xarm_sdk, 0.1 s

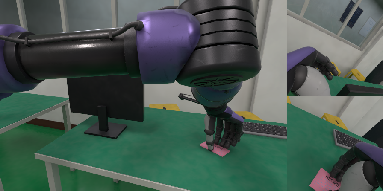R 739 -909 775, 0 0 -100, 86 -50 0, 45, tips 26 42 219, 37 113 220, 7 114 220, -22 106 213, -48 110 191. L 723 -21 1129, 2 -92 -39, -100 -2 0, 90, tips 26 -24 218, 37 -140 219, 7 -140 219, -22 -142 213, -48 -145 191. Camera -140 -836 1264, 91 31 -29, 32 -95 0
right.set_servo_cartesian([738.7, -909.4, 774.9, -179.8, -0.1, 59.8])
right.set_gripper_position(229)
right.move_thumb(26.0, 41.8, 218.7)
right.move_index(36.7, 112.6, 219.8)
right.move_middle(6.9, 114.0, 220.3)
right.move_ring(-21.7, 106.1, 213.1)
right.move_little(-47.7, 109.5, 191.3)
left.set_servo_cartesian([722.8, -21.3, 1129.1, -179.6, -67.0, -89.1])
left.set_gripper_position(453)
left.move_thumb(26.4, -24.1, 217.7)
left.move_index(36.6, -139.7, 219.4)
left.move_middle(7.2, -140.1, 219.0)
left.move_ring(-21.7, -141.6, 212.7)
left.move_little(-48.0, -144.8, 191.1)

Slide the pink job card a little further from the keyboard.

right.set_servo_cartesian([738.8, -910.6, 778.2, -179.9, 0.0, 59.7])
right.set_gripper_position(156)
right.move_thumb(26.4, 55.2, 216.5)
right.move_index(36.6, 107.8, 218.6)
right.move_middle(7.0, 109.2, 219.2)
right.move_ring(-21.8, 106.4, 213.2)
right.move_little(-47.7, 109.4, 191.3)
left.set_servo_cartesian([722.9, -21.3, 1129.0, -179.6, -67.0, -89.1])
left.set_gripper_position(452)
left.move_thumb(26.7, -24.2, 217.7)
left.move_index(36.5, -139.5, 219.5)
left.move_middle(7.2, -140.6, 219.3)
left.move_ring(-21.7, -141.3, 212.7)
left.move_little(-48.0, -144.6, 191.2)
